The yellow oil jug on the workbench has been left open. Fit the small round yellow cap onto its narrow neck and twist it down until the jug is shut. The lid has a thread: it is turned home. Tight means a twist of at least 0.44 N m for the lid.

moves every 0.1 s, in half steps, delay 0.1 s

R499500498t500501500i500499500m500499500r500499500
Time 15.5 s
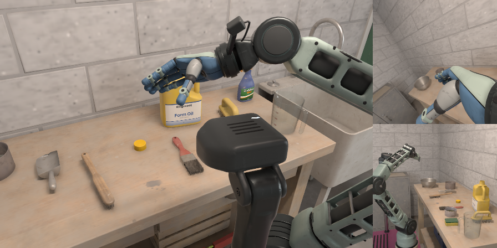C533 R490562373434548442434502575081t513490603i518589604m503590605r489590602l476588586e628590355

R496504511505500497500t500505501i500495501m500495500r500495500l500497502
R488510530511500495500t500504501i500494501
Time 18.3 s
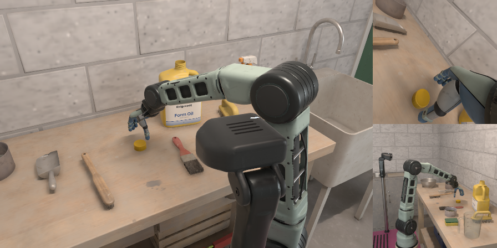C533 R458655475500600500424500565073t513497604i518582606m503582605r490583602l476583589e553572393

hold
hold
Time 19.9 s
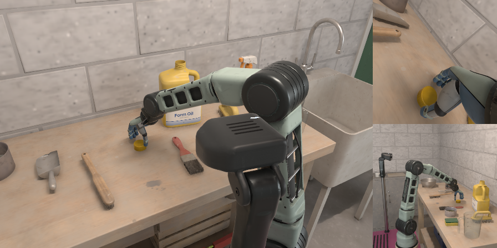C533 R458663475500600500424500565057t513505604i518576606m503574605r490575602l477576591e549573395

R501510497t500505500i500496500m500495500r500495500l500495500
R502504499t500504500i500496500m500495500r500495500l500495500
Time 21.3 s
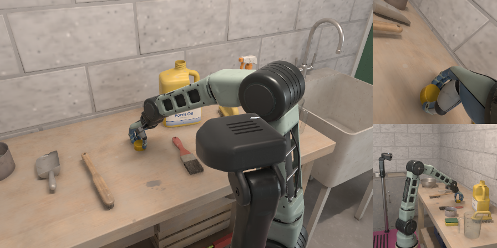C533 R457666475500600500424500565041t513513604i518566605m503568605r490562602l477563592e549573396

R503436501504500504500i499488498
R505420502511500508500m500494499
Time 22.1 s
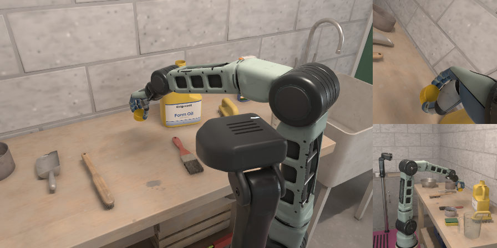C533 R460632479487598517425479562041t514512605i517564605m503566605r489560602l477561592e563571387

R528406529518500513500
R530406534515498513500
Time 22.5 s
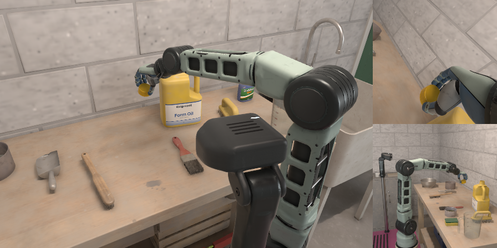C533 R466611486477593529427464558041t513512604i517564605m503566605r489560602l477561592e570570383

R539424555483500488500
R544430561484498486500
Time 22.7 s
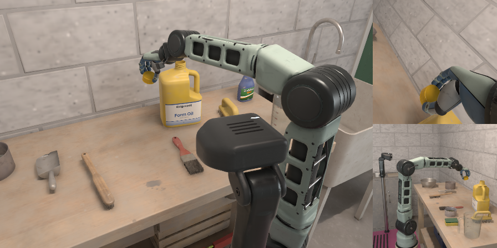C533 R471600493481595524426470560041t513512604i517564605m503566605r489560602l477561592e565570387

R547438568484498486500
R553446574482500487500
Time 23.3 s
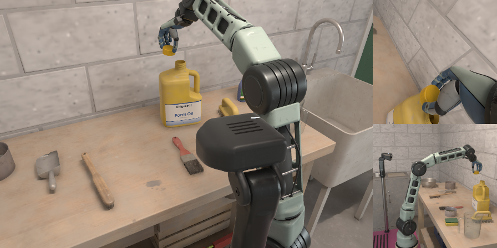C533 R489586517496600505422494562041t513512604i517564605m503566605r489560602l477561592e547576411

R537508546493500495500
R525510532t498519497m501494499
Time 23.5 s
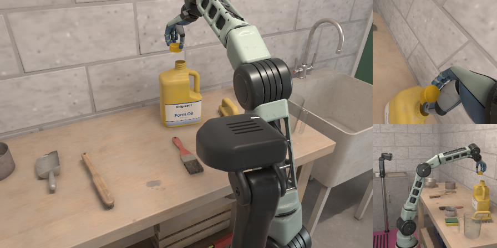C533 R493587523500600500422499562041t513512604i517564605m503566605r489560602l477561592e544579417

R515504517
hold
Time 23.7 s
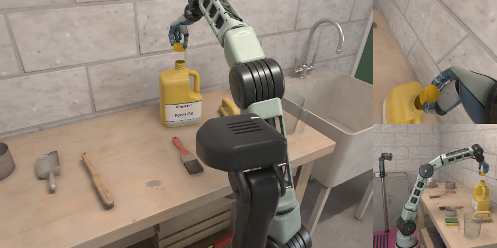C533 R496588527499600500422500562041t512512604i517564605m503566605r489560602l477561592e544579419

R501498497
Rt501520497i500491499
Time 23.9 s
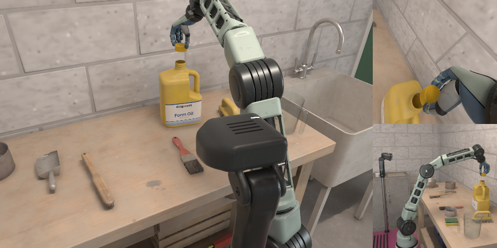C533 R496588527499600500422500562041t511512605i518564605m503566605r489560602l477561592e544579419

R501498497500498500500
R500498496502478499500
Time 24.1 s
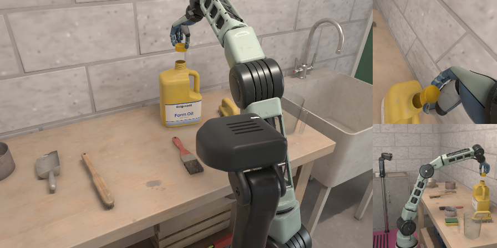C533 R496588527499600500422500562041t511512605i518564605m503566605r489560602l477561592e544579419

R500500496501454497500
R500504496501432497500
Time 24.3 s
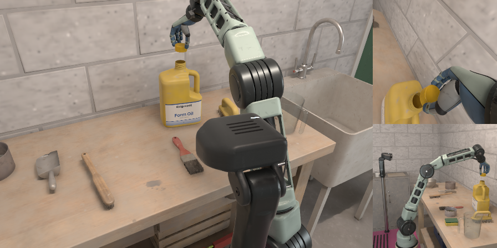C533 R496588527500600500415500553041t511512605i518564606m504567605r489560602l477561592e545581423

R500508496500416500500t502519496i499490498
R503506496500410500500
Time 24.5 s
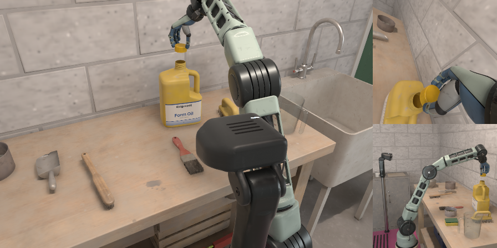C533 R496589526501600501404501527041t511512605i518564606m504567605r489560602l477561592e545584431

R504506498498416501500
R503504496498434501500
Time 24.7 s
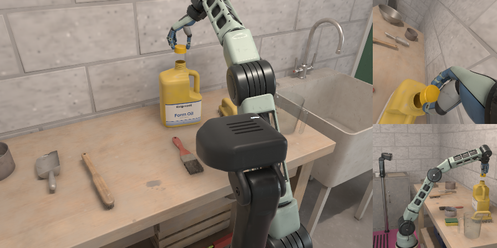C533 R496590526501600501400501494041t512512605i518564605m504567605r489560602l477561592e544591443

R503502496500458500500
R503500496500480500500
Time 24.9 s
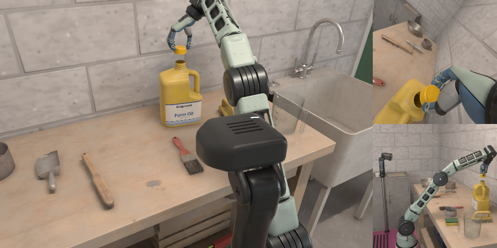C533 R496591526500600501404500472041t513512604i518564605m504567605r489560602l477561592e544596449

hold
hold
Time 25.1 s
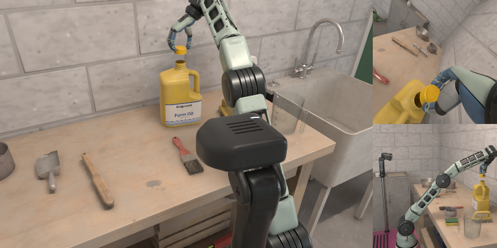C533 R497591526500600501406500467041t513512604i518564605m504567605r489560602l477561592e544597451

hold
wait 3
R497498495
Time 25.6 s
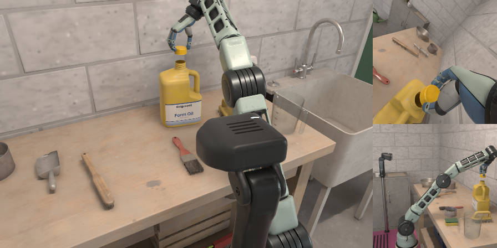C533 R497591526500600500405500467041t513512604i518564605m504567605r489560602l477561592e544597451

hold
R498496496
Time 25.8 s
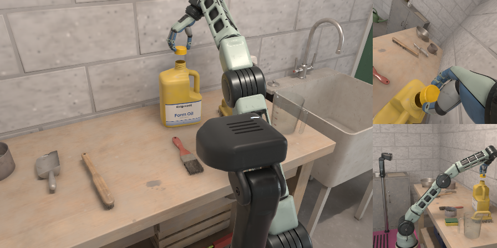C533 R496591526500600500405500467041t513512604i518564605m504567605r489560602l477561592e544596450

hold
hold
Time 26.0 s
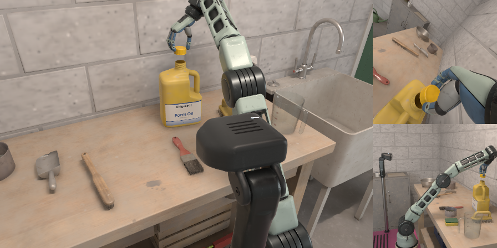C533 R496591526500600500405500467041t513512604i518564605m504567605r489560602l477561592e544596450

R500504496
R502510495
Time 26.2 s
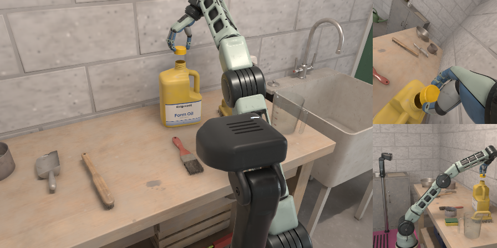C533 R496591526500600500405500467041t513512604i518564605m504567605r489560602l477561592e544596450

R502518495500498500500
R501528497
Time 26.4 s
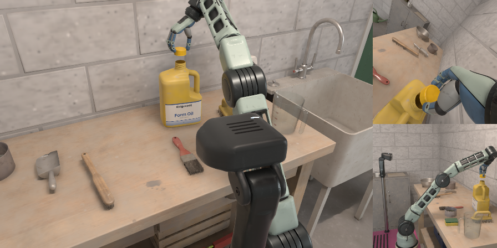C533 R496593526500600500406500467041t513512604i518564605m504567605r489560602l477561592e544594448

R501526497500500500500
R501520497
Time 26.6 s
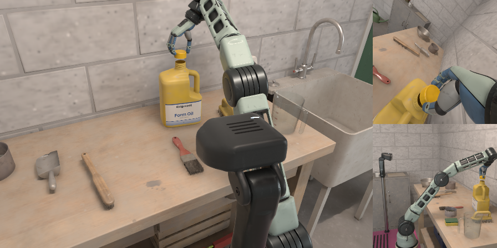C533 R496596526500600500406500467041t513512604i518564605m504567605r489560602l477561592e544593446

R501514497
R501512497
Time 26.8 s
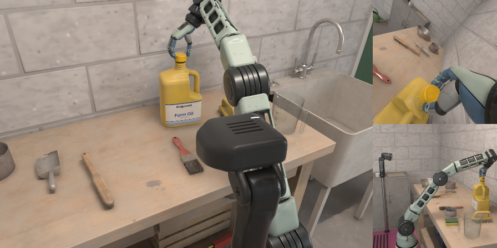C533 R496599526500600500406500467041t513512604i518564605m504567605r489560602l477561592e544592444

R501512497
R499510498
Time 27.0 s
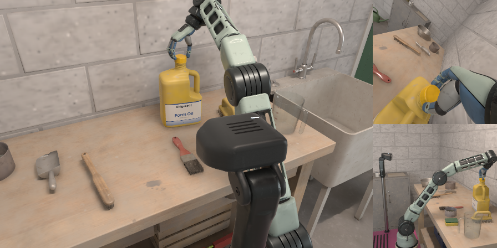C533 R497600526500600500406500467041t513512604i518564605m504567605r489560602l477561592e545591443

R500504496
hold
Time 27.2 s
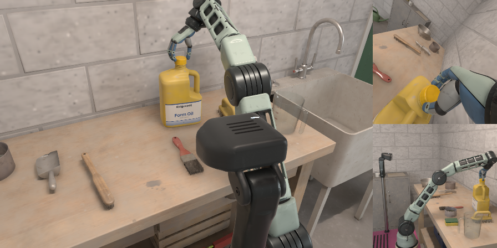C533 R497602526500600500406500467041t513512604i518564605m504567605r489560602l477561592e545591442

hold
R499498498
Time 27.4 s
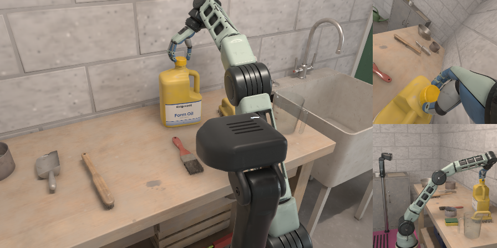C533 R497602526500600500406500467041t513512604i518564605m504566605r489560602l477561592e545590442

hold
hold
R501506497
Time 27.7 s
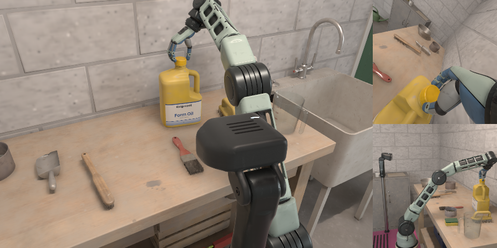C533 R497602526500600500406500467041t513512604i518564605m504566605r489560602l477561592e545591442

R501514497500504500500
R498514496500526500500
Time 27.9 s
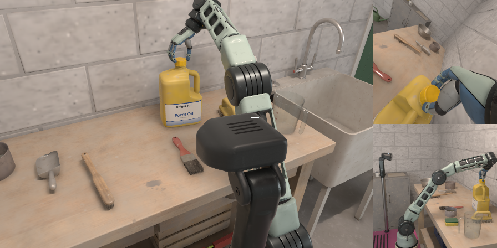C533 R497603526500600500406500467041t513512604i518564605m504566605r489560602l477561592e545590442

R496506497500554500500e502464436
R495506498500582500500t503520497r501497500e503454409
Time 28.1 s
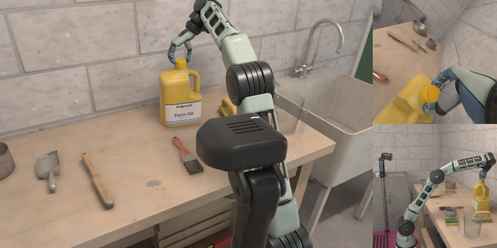C533 R496604526500600500402500480041t512512604i518563605m504566605r489560602l477561592e545588439

R495508498500602500500e507450394
R496508500500612500500
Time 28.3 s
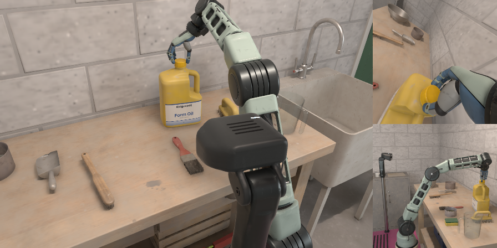C533 R496604526500600500401500513041t512511604i518563605m504566605r489560602l477561592e545583430

R496508502500616500500
R499508503500612500500
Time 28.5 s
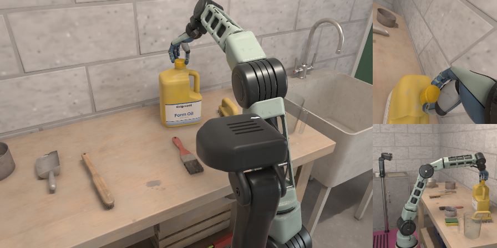C533 R495604526500600499415501553041t512512604i518563605m504566605r490560602l477561592e546579419

R499508503500606500500
R499510503500606500500
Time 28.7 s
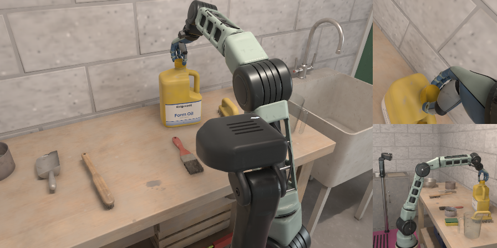C533 R495604527500600499451500587041t513512604i518564605m504567605r490560602l477561592e545576408

R500510504499606498500e441510480
R501510506499606498500e418522497
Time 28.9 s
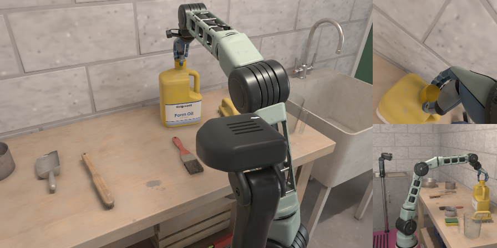C533 R495604527499600499488501599041t514512605i518564605m504566605r490560602l477561592e539577406

R503510505499610498500e399536513
R504510504499614498500
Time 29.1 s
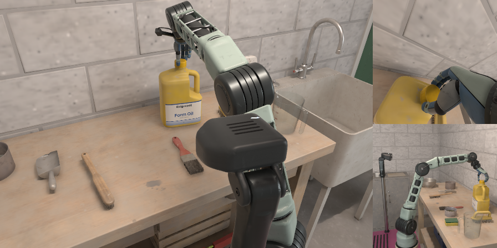C533 R495604528499600499529501596041t514511605i518563605m504566605r490559602l477561592e529580407

R504510504499616498500
R504510504498604496500
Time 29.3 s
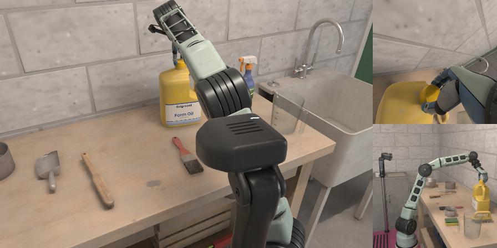C533 R495604528499600500558501582041t514511605i518563605m504566605r490559602l477561592e523583409

R505510502498580496500t499520496i499491499m500496499r501499500
R504510500499550498500
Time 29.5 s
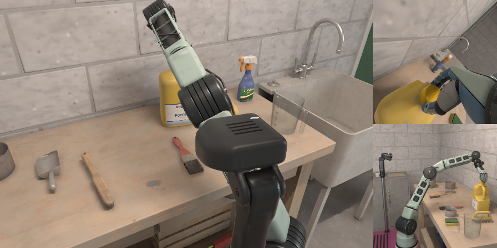C533 R496604528500600500582500557040t514511605i518563605m504566605r490559602l477561592e513591417

R503510501499522498500
hold
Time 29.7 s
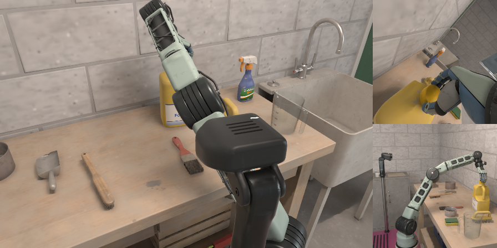C533 R496604528500600500590500544041t513511604i518563605m504566605r490560602l477561592e510595423

R501508497
Rt501519497i499492499r500497499
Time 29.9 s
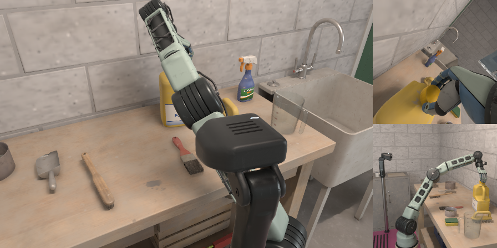C533 R496604528500600500590500543041t513511604i518563605m503566605r490560602l477561592e509596424

R502506499t500509499i499496499m500498500r500499500
R502504499t500499500i500499500m500499500r500501500
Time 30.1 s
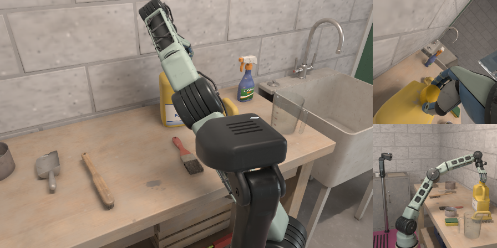C533 R496604528500600500590500543041t513511604i518563605m503566605r490560602l477561592e509596424

R502502499t500498500i500502500m500502500r500502500l500502500
R499498498t500498500i500503500m500503500r500503500l500504500
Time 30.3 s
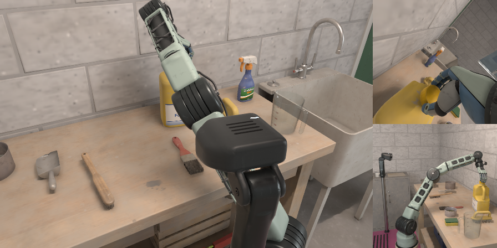C533 R496605528500600500590500543044t513509604i518564605m503566605r490561602l477561592e509596424

R501496497t500497500i500504500m500505500r500504500l500505500
R501494497t500493500i500510500m500509500r500513500l500511500
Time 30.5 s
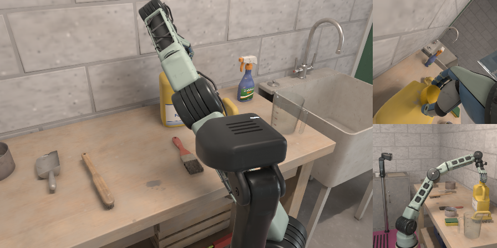C533 R496605528500600500590500543046t513508604i518566605m503568605r490562602l477564592e509596424

R499492498501482502500t500490500i500514500m500511500r500517500l500515498
R496492497501454502500t500493500i500511500
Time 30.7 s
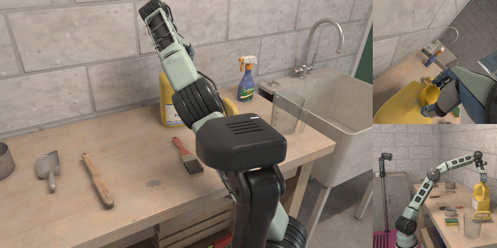C533 R496604529500600500588500548060t513502604i518574606m503575605r490573603l477574592e510595423

R497488495501426502500
R496486493500404500500l500503499
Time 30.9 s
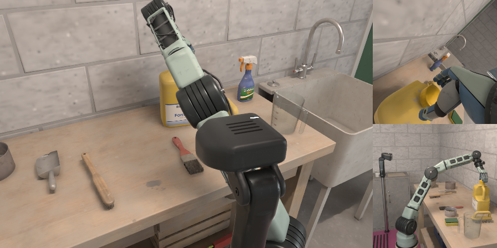C533 R495603528500600499572501569068t513499604i518579605m503579605r490579602l477579590e515589416

R497484490503388501500m500500501
R496486491503384501500
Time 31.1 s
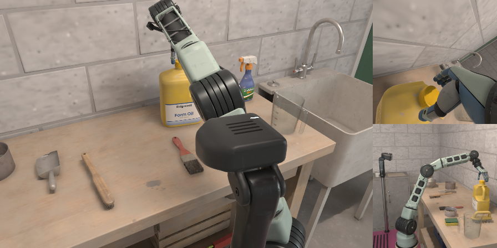C533 R495602528500600499548501588068t513499604i518579605m503580605r490580602l477581590e520586412

R499484489501386502500
R501482488501388502500
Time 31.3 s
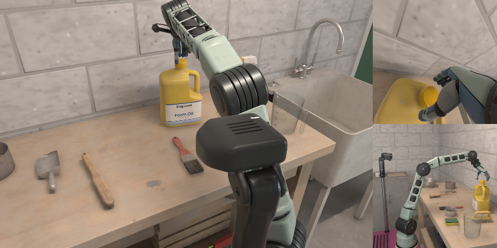C533 R494601527501600499506501600068t513499604i518579605m503580605r490580602l477581589e532579408

R503482487502390504500
R504484489502390504500
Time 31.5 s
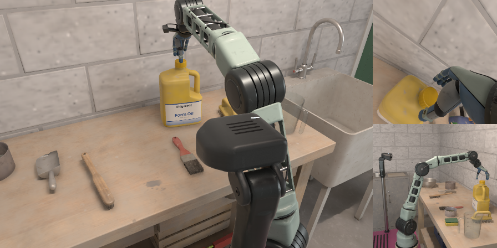C533 R494599526501600499456501590068t513499604i518579605m503579606r490580602l477581589e544576408

R504486491501390502500
R506490495501386502500e502522575
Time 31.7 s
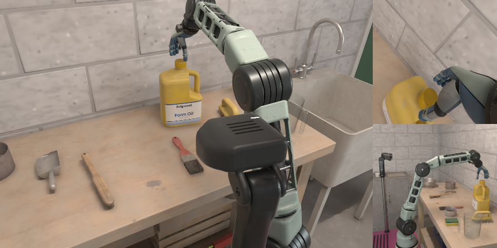C533 R495598525501600499431501573068t513499604i518579605m503579606r490580602l477581589e546576410

R509494496501386502500e493534593
R507496496499386503500
